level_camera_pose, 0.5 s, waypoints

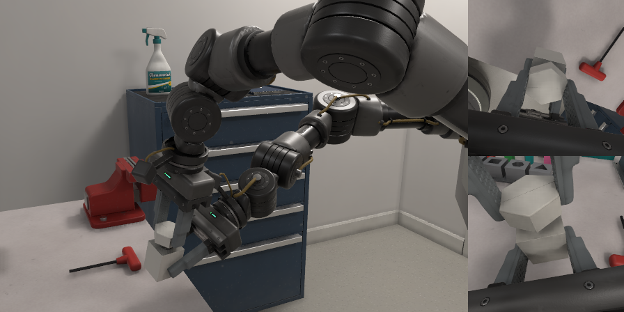R -114 365 683, -76 39 -51, -63 -27 73, 43. L -105 304 668, -22 96 16, -65 -27 71, 43. Camera 435, 0 26 97, 100 0 0
R472591421424539449437473573043 L474576417478596516435473571043

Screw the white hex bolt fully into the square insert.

R472591421424539449437473573034 L474576417477596515536494593040
